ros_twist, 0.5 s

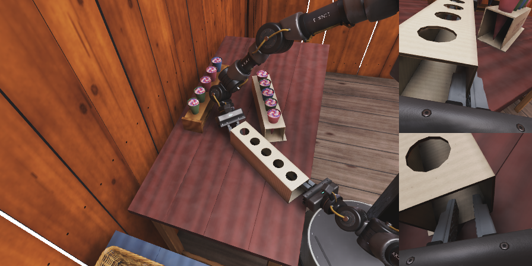R 476 -383 18, -11 77 -63, 99 15 1, 21. L 340 -138 42, 33 -92 -20, -94 -33 -1, 2. Base. Camera 684 294 899, -5 -66 -75, -97 22 -12

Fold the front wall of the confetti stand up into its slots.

right_twist: {linear: {x: 0.000, y: 0.000, z: 0.000}, angular: {x: 0.00, y: 0.00, z: 0.00}}
right_gripper: {position: 0.021}
left_twist: {linear: {x: 0.002, y: 0.002, z: 0.010}, angular: {x: 0.00, y: 0.00, z: 0.00}}
left_gripper: {position: 0.000}
cmd_vel: {linear: {x: 0.000, y: 0.000}, angular: {z: 0.000}}
